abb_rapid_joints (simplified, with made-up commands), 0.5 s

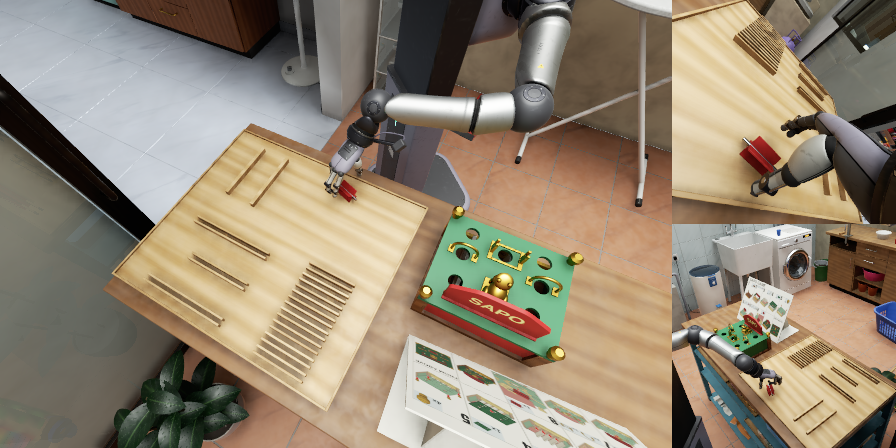R joints 107 121 -99 92 133 -65 -66, -437 -306 60, 0 0 -100, -91 -41 0, 76, tips 12 -5 105, 20 83 106, 5 83 105, -8 34 56. Torso joints 745. Base. Camera -581 -783 748, 11 47 -88, 96 -27 -3
MoveAbsJ [107.3,120.8,-98.6,91.7,132.7,-65.5,-65.9], v10, fine, tool0;
g_MoveTo 75.7;
Set_thumb [12.0,-5.0,104.6];
Set_index [20.2,83.2,105.7];
Set_middle [5.1,83.4,105.4];
Set_ring [-8.4,33.6,55.6];
Set_torso [745.0];
Set_base [0.0,0.0,0.0];

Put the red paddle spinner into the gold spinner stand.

MoveAbsJ [109.4,121.7,-97.0,89.7,134.1,-62.4,-67.2], v50, fine, tool0;
g_MoveTo 49.9;
Set_thumb [12.9,8.9,104.7];
Set_index [20.1,69.3,105.9];
Set_middle [5.1,70.6,105.4];
Set_ring [-8.4,33.6,55.7];
Set_base [0.1,0.1,0.0];
